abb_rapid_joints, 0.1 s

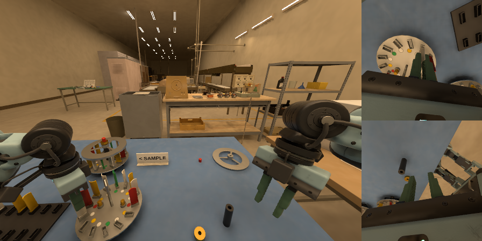R joints 135 57 -83 117 -62 94 -56, 413 -217 155, -12 24 -96, -87 -49 -1, 28. L joints 132 56 -89 111 -81 97 -161, 476 273 96, -1 0 -100, 61 79 0, 5. Torso joints 343. Base. Camera 228 -4 434, 94 -4 -35, -5 -100 0
T_ROB_R: MoveAbsJ [135.5,57.3,-83.0,116.9,-61.6,93.8,-55.6], vmax, fine, tool0;
T_ROB_R: g_MoveTo 28.4;
T_ROB_L: MoveAbsJ [131.8,55.5,-88.9,111.4,-80.9,97.2,-161.4], vmax, fine, tool0;
T_ROB_L: g_MoveTo 5.2;
Set_torso [342.9];
Set_base [0.0,0.0,0.0];

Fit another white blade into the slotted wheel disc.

T_ROB_L: MoveAbsJ [131.5,55.5,-89.0,111.5,-81.1,97.0,-161.3], vmax, fine, tool0;
T_ROB_L: g_MoveTo 0.2;
